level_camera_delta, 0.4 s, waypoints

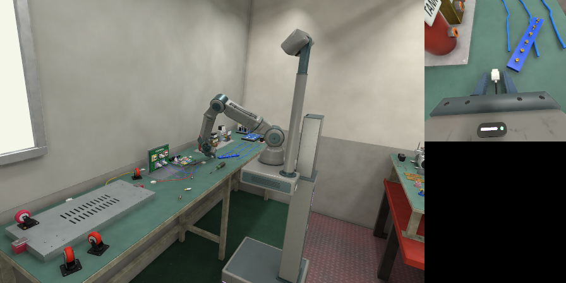R 38 643 1828, 33 70 63, 89 0 -46, 33. Base. Camera 658, 2 28 96, 100 -6 0

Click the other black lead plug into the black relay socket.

R500500500500500500467 B500500500
